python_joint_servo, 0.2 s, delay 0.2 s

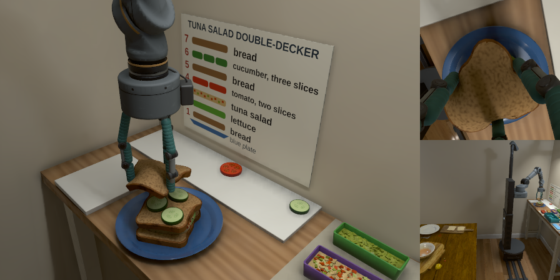R joints -50 25 47 109 -6 27 83, 489 281 109, 1 1 -100, 91 42 1, 79. Torso joints 917. Camera 153 -199 507, 62 62 -49, 71 -70 1
arm.servo_j([-0.878, 0.429, 0.826, 1.898, -0.102, 0.468, 1.449])
arm.gripper.move(0.079)
torso.move(0.917)

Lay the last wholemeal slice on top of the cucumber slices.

arm.servo_j([-0.827, 0.438, 0.810, 1.946, -0.108, 0.445, 1.322])
